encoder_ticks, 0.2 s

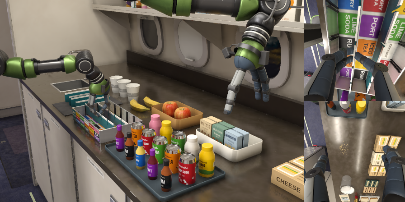R joints 46 72 12 -30 -112 -51, 501 -733 305, 0 0 -100, 100 0 0, 126, tips 0 -75 146, 12 74 147, -12 74 147. L joints -29 9 85 -13 -62 -157, 509 -2 66, -11 2 -99, 98 -15 -11, 0, tips 0 7 144, 12 -7 146, -12 -7 146. Torso joints 836. Base. Camera -192 -1174 579, 62 72 -32, 76 -65 -1
2574,2872,2188,1707,775,1470,126,0,-75,146,12,74,147,-12,74,147,1715,2145,3016,1905,1340,266,0,0,7,144,12,-7,146,-12,-7,146,836,0,0,2048

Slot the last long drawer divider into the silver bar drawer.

2574,2872,2188,1707,775,1470,126,0,-75,146,12,74,147,-12,74,147,1716,2147,2992,1902,1363,271,0,0,-17,130,12,16,133,-12,16,133,836,0,0,2048
